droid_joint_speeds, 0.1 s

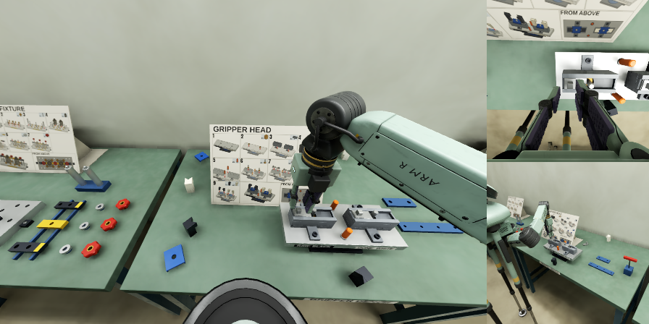R joints 99 109 -62 130 -57 98 37, 500 -144 173, -1 0 -100, 0 -100 0, 26. Torso joints 620. Base. Head 1 41. Camera 240 2 538, 76 2 -65, 2 -100 0

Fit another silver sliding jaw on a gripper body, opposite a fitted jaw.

[-0.58, 0.16, 0.12, -0.38, 0.14, 0.17, 0.14, 0.78, -0.002, 0.000, 0.000, 0.00, 0.00, 0.00]
